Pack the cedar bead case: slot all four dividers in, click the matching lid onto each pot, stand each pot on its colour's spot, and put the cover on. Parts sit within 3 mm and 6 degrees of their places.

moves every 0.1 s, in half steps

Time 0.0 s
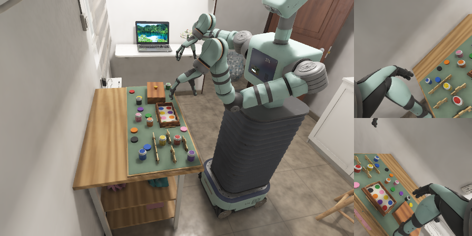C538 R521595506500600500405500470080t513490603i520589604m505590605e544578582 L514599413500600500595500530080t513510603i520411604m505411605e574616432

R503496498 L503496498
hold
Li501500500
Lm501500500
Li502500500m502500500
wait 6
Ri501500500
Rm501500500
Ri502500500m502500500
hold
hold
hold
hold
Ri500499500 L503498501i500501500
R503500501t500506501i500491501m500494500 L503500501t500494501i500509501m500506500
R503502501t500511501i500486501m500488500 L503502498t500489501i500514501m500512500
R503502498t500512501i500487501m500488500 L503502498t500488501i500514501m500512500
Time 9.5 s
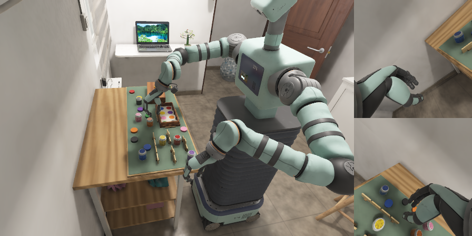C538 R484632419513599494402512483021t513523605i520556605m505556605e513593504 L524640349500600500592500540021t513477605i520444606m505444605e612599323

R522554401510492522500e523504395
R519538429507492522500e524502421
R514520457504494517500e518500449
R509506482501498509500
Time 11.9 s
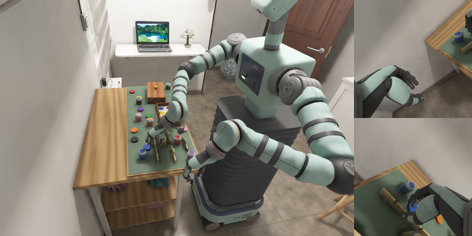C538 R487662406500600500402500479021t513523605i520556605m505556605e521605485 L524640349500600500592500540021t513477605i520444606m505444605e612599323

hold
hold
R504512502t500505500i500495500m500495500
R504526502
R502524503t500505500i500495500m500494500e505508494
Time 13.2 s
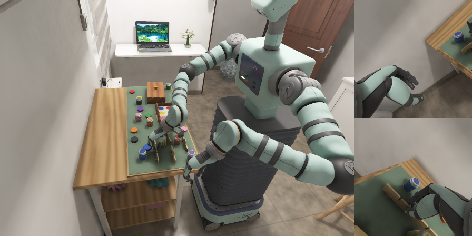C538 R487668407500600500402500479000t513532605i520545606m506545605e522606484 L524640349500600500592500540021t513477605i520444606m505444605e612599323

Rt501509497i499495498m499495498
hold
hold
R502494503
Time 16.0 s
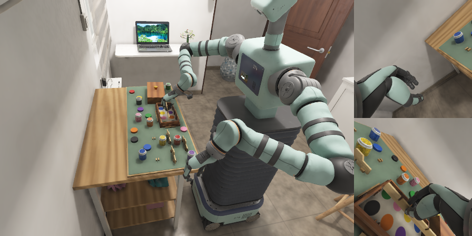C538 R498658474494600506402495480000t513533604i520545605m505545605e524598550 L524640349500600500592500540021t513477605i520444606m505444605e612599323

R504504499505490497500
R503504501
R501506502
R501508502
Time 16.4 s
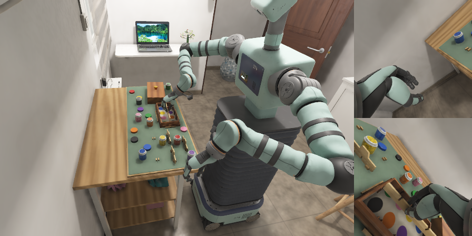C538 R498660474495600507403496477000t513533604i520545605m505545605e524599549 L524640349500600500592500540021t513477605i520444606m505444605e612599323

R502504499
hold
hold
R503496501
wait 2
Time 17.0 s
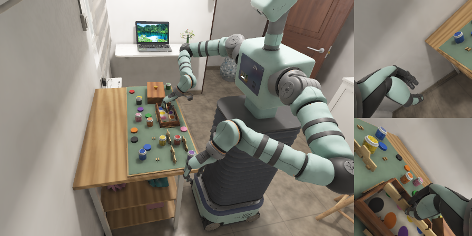C538 R498660473495600507403496477000t513533604i520545605m505545605e524599549 L524640349500600500592500540021t513477605i520444606m505444605e612599323

R501500502496500498500
R501502502493498497500
R501502504492498498500
R501500504493500500500
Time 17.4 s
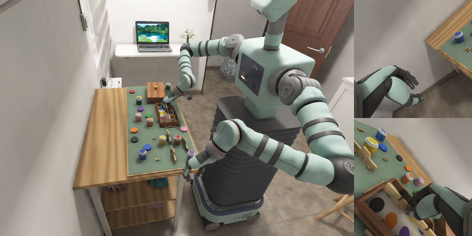C538 R498661474496600503403497476000t513533604i520545605m505545605e525599551 L524640349500600500592500540021t513477605i520444606m505444605e612599323

hold
hold
hold
R501498502499500498500
R502500503t501513496i498494498m500494498
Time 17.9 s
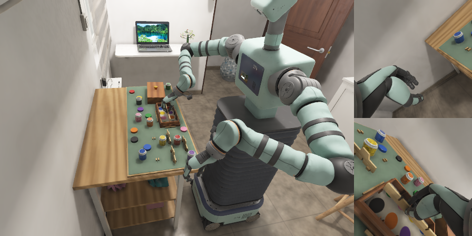C538 R498661474497600501403497476000t513533604i520545605m505545605e525599552 L524640349500600500592500540021t513477605i520444606m505444605e612599323

R502500503498500501500t501517494i498492497m500492497
R502506503t501517493m500492496
R502512503i498491496m499491495
R501518502
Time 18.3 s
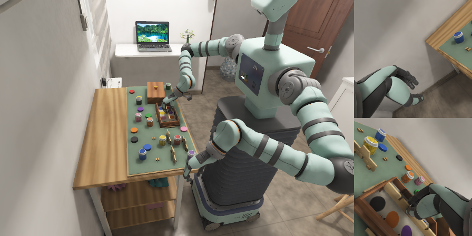C538 R498663474496600501403496476000t513533604i520545605m506545606e526601552 L524640349500600500592500540021t513477605i520444606m505444605e612599323

R500520500
R501516502e499504496
hold
hold
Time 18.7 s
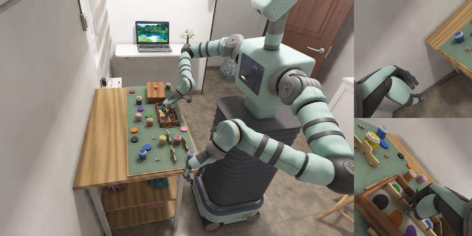C538 R498667474496600501403496476000t512533604i519545605m504544605e526602551 L524639349500600500592500540021t513477605i520444606m505444605e612599323

hold
hold
Rt501509497i500496498m500496498
R503498501t500501500i500500501m500499500
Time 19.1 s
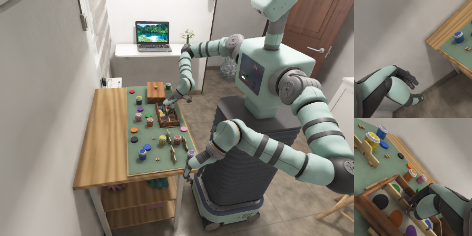C538 R498667474496600501403496476000t512533604i519545605m504544605e526602551 L524640349500600500592500540021t513477605i520444606m505444605e612599323

Rt500499500i500501500m500501500
R501498502t500499500i499501500m500502500
Rt500498499i500502499m500502499
Rt500498500i500503500m500503500
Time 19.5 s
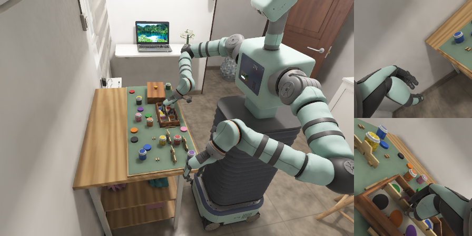C538 R498667474496600501403496476003t512531605i519547605m504546605e526602551 L524640349500600500592500540021t513477605i520444606m505444605e612599323

R503494501t500491500i500508500m500509500
R503492501i500508500m500509500
R501480502t501494500m501507500
R502466496i501503500
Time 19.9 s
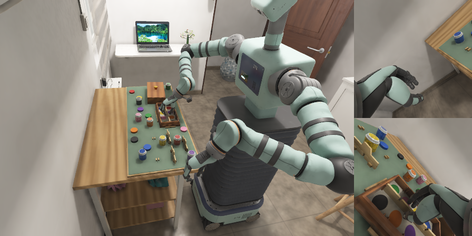C538 R498665474496600501403496477019t512523605i519554605m505555605e526601552 L524640349500600500592500540021t513477605i520444606m505444605e612599323

R504464471499500498500
R506470445
R506480423499500498500
R508490412499502498500e469516415
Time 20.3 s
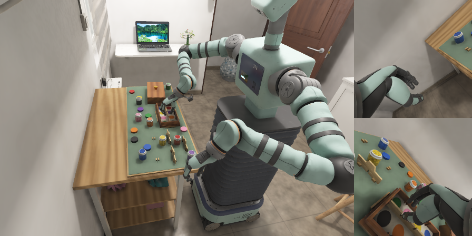C538 R499659463497600500403498476021t513522605i520556605m505556605e521602542 L524640349500600500592500540021t513477605i520444606m505444605e612599323

R510494408499502498500
R510494408
R509494410499502498500
R509496414
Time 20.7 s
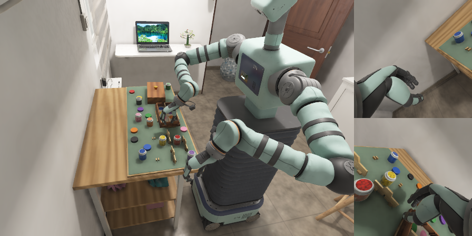C538 R500659442499600500402499478021t513522605i520556605m505556605e517605522 L524640349500600500592500540021t513477605i520444606m505444605e612599323

R509496424499500498500e498504422
R508496441499500498500e500500440
R503496469e502500467
hold
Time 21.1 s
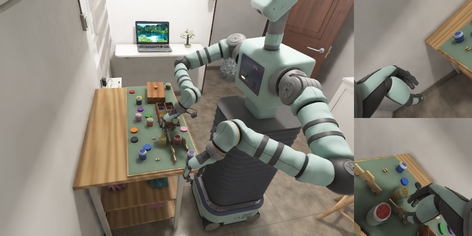C538 R501658429500600500402500479021t513522605i520556605m505556605e517606509 L524640349500600500592500540021t513477605i520444606m505444605e612599323

hold
R502498503
R501500502t500504500i500497500m500497500
R502512503t500506500i500495500m500495500
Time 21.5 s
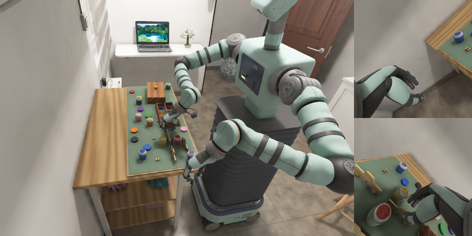C538 R501659429500600500402500478020t513523605i520555605m505556605e517606509 L524640349500600500592500540021t513477605i520444606m505444605e612599323

R505524504i500495500m500494500
R504522502t500505500i500495500m500494500
R501514502t500505500i500495500m500494500
R502506503t500505500i500495500m500494500
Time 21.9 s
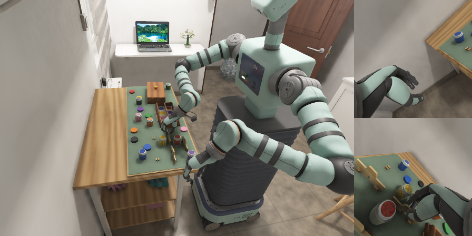C538 R502664429500600500402500478006t513530605i520549606m505549606e518609509 L524640349500600500592500540021t513477605i520444606m505444605e612599323

Rt500505500i500494500m500494500
Rt500505500i500494500m500495500
Rt500504498i499498499m500498498
R501498502t500509496i498498498m499497497
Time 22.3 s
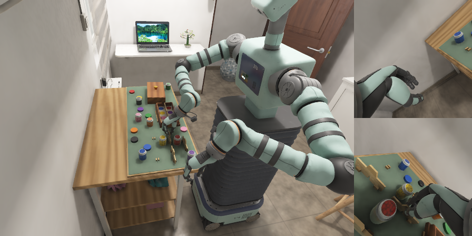C538 R502664429500600500402500478001t513531605i521545606m506545606e518609509 L524640349500600500592500540021t513477605i520444606m505444605e612599323

hold
R501492502t501510497i499496498m499495498
R501468502t501508498i499495499
R502440503
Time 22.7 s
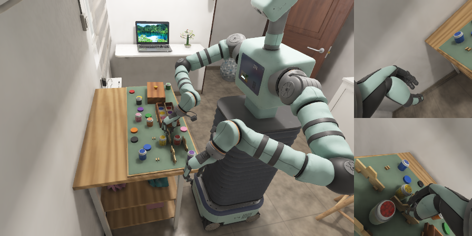C538 R502661429500600500402500479000t513533604i520546605m505545606e517608509 L524640349500600500592500540021t513477605i520444606m505444605e612599323

R502420506500496500500
R499414513500490500500e481450518
R499436527499478503500e484458540
R498464540501466504500
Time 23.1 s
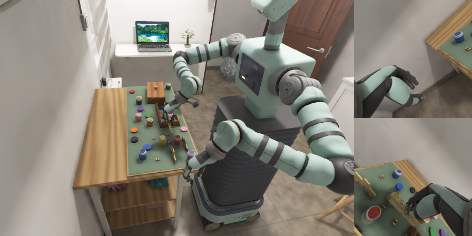C538 R501646432499600499405499470000t513532605i520545606m505545605e514599514 L524640349500600500592500540021t513477605i520444606m505444605e612599323

R497484548499462503500
R496494551499462503500
R495498554502462503500
R495498554502462503500
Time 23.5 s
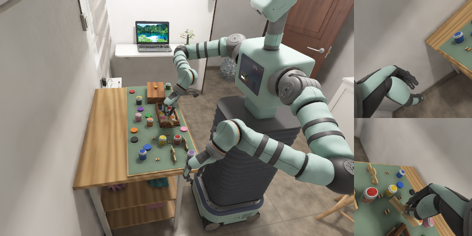C538 R500644443496600499418497443000t513532605i520545606m505545605e516597531 L524640349500600500592500540021t513477605i520444606m505444605e612599323

R496498551499464503500
R496498551499464503500
R497498553499462503500
R495498554499462503500
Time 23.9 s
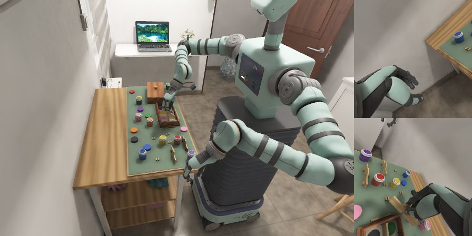C538 R499644454494600498437494422000t513532605i520545606m505545605e521593547 L524640349500600500592500540021t513477605i520444606m505444605e613599323

R495498554501462502500
R497498553501462502500
R496500551499462503500
R496500551499462503500
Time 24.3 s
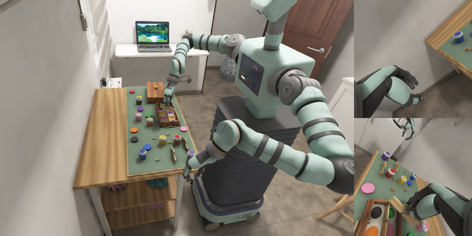C538 R498644465492600496462493408000t513532605i520545606m505545605e527586558 L524640349500600500592500540021t513477605i520444606m505444605e612599323

R495500554501462504500
R494502552502462503500
R496506551502462503500
R496508551499462503500
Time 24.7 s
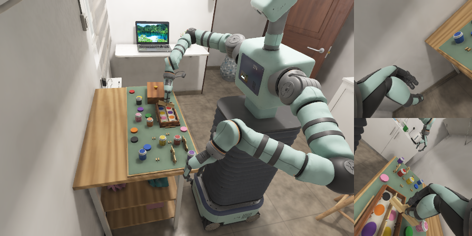C538 R497645477491599494490493401000t513532605i520545606m505545605e532581565 L524640349500600500592500540021t513477605i520444606m505444605e612599323

R496510551499462503500
R497514548499462503500
R497530546501476502500
R498542540501490502500
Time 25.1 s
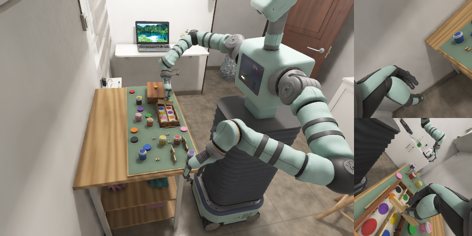C538 R496650487491599491515493401000t513532605i520545606m505545605e536584568 L524640349500600500592500540021t513477605i520444606m505444605e612599323

R500528524
hold
hold
hold
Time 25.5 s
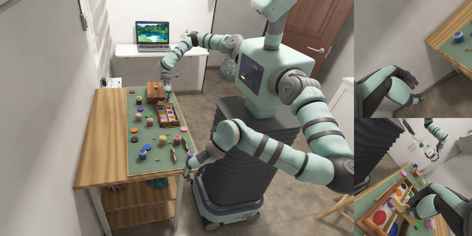C538 R495654490490599492516493402000t513532605i520545606m505545605e537586569 L524639349500600500592500540021t513477605i520444606m505444605e612599323

hold
Rt500509497m500496499
R502498499
hold
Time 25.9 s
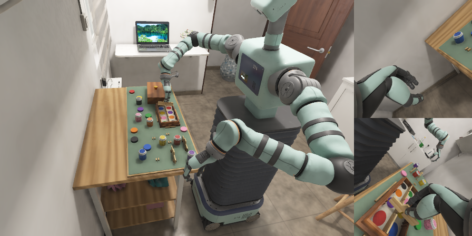C538 R495654490490599492516493402000t512532605i520545606m505545606e537586569 L524640349500600500592500540021t513477605i520444606m505444605e612599323

hold
hold
R504498499499492503500
R506500501498486504500
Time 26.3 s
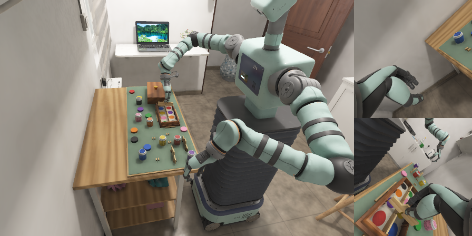C538 R496654490490599491519493402000t512533605i520545606m505545606e537586569 L524640349500600500592500540021t513477605i520444606m505444605e612599323

R504504502499490503500
R503506501
R503506501
R503506501
